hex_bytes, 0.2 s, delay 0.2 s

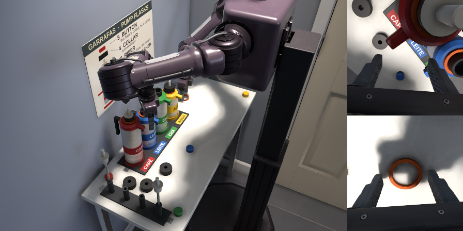R 58 1085 1381, 0 100 0, 31 0 95, 69. L -102 867 927, 0 100 0, -34 0 94, 69. Base. Camera 1111, 0 67 74, 100 0 0

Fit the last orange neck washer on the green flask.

7F37FE80C8008008006008008008008008008005FD800800800
